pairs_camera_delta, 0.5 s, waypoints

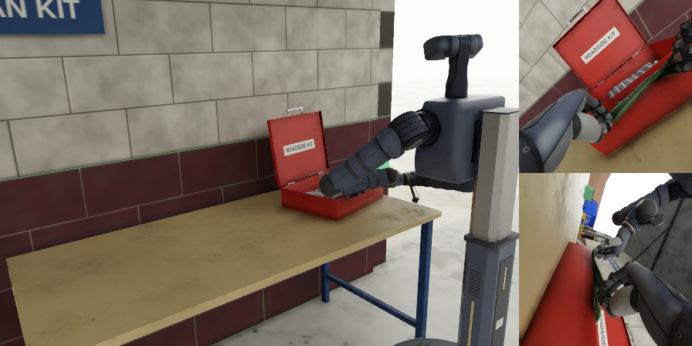R 548 56 1999, -90 13 41, -42 -12 -90, 1, tips 17 42 123, 21 59 126, 4 57 125, -12 53 122, -27 55 109. L 420 99 1873, -26 78 57, 59 60 -54, 0, tips 16 -45 122, 21 -58 125, 4 -56 124, -13 -53 122, -28 -54 109. Base. Camera 697, -4 -97 -25

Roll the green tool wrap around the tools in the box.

R: position x=+0 y=+0 z=+0 rotation rx=-0.1 ry=+0.0 rz=-0.1 grip=+21 thumb thumb_x=-1 thumb_y=-14 thumb_z=+1 index index_x=+0 index_y=+6 index_z=-1 middle middle_x=+0 middle_y=+8 middle_z=+0 ring ring_x=+0 ring_y=+12 ring_z=+0 little little_x=+0 little_y=+13 little_z=+0 | L: position x=+0 y=+2 z=+1 rotation rx=+0.6 ry=-0.2 rz=+0.5 thumb thumb_x=+1 thumb_y=-9 thumb_z=-4 index index_x=+0 index_y=+9 index_z=-3 middle middle_x=+0 middle_y=+2 middle_z=-1 ring ring_x=+0 ring_y=-1 ring_z=+0 | base forward=+0 left=+0 turn_left=+0.0
